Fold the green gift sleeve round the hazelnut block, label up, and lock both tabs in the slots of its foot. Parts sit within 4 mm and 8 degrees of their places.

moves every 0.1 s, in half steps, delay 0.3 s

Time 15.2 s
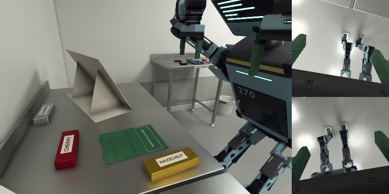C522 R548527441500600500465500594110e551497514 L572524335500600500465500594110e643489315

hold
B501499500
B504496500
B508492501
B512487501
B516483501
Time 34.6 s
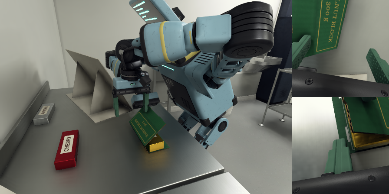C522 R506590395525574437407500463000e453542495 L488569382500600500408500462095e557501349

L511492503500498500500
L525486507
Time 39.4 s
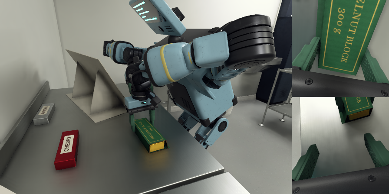C522 R497569417525574438407500463078e445529518 L499587386506600502408506461067e556507346

hold
L500504500499500504500
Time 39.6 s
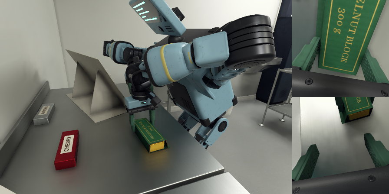C522 R497569417525574438407500463078e445529518 L499587386506600502408506461067e556507346

hold
L500504500499500502504
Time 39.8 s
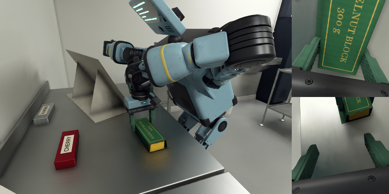C522 R497569417525574438407500463078e445529519 L498587386506600502408507461065e556507346

hold
hold
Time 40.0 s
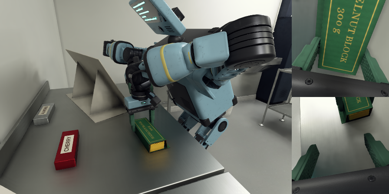C522 R497569417525574438407500463078e445529518 L498588386506600502408506461063e556507346

hold
hold
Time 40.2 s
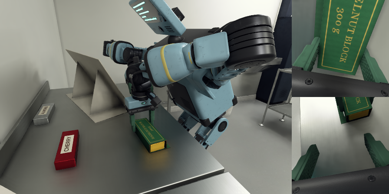C522 R497569417525574438407500463078e445529518 L498588386505600502408506461063e556507346

hold
hold
L500498500
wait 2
L500502500498500506500
L502506501497500510500
L502508501497500510500
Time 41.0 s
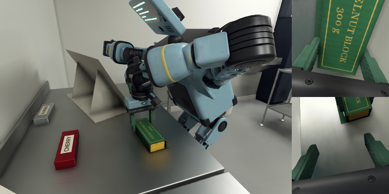C522 R497569417525574438407500463078e445529518 L498588386505600502408506461063e557507346

L502510501498500508500
L502510501498500506500
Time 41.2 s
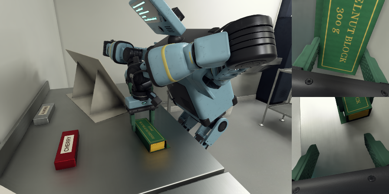C522 R497569417525574438407500463078e445529518 L499588386503600501408503460064e557506346

L502508501499502504511
L500504500499502502500
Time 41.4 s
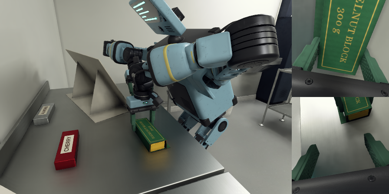C522 R497569417525574438407500463078e445529519 L499588386501600500408501460064e558506346

L501500498502500501500
hold
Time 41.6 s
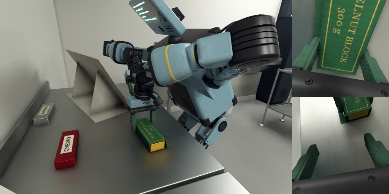C522 R497569417525574438407500463078e445529518 L499588386500600500408500460064e558506346

L498498499500500500500
hold
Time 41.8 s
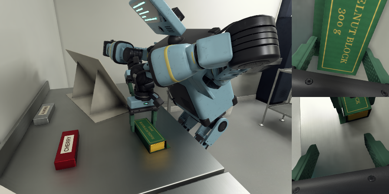C522 R497569417525574438407500463078e445529518 L499588386500600500408500461075e559507345

hold
hold
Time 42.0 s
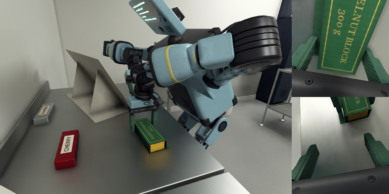C522 R497569417525574438407500463078e445529518 L499588386500600500408500460075e559507345

hold
L500480500500500500511
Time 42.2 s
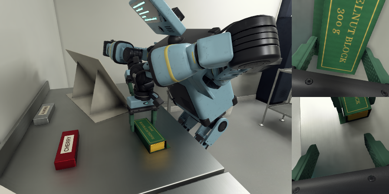C522 R497569417525574438407500463078e445529518 L498588386500600500408500461075e559507346

L500454500500500500519e516492501
L504428501e524484503
L508412502500500500510e529476507
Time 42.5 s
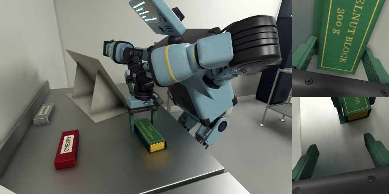C522 R497569417525574438407500463078e445529518 L499588386500600500408500461075e559507346

L513408504e533474510
L519412506e530476511
